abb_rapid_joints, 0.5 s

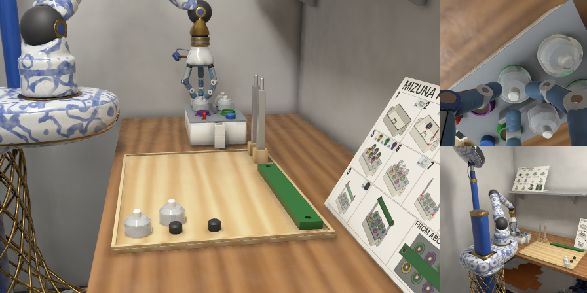R joints -61 45 -45 101 39 51 -24, 476 217 132, 0 -2 -100, 93 38 -1, 31, tips 0 -23 146, 20 12 146, -20 12 147. Torso joints 585. Base. Camera 315 -1283 394, 14 95 -28, 99 -15 0
MoveAbsJ [-61.0,45.1,-45.4,101.5,38.9,51.3,-24.0], vmax, fine, tool0;
g_MoveTo 31.1;
Set_thumb [0.0,-23.4,146.1];
Set_index [20.4,11.9,146.3];
Set_middle [-20.3,12.1,146.7];
Set_torso [585.3];
Set_base [0.0,0.0,0.0];

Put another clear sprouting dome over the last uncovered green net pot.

MoveAbsJ [-60.6,39.7,-49.1,107.5,36.9,51.0,-28.9], vmax, fine, tool0;
g_MoveTo 31.4;
Set_index [21.0,12.0,146.5];
Set_middle [-20.4,12.0,147.0];
Set_base [0.1,0.2,0.0];
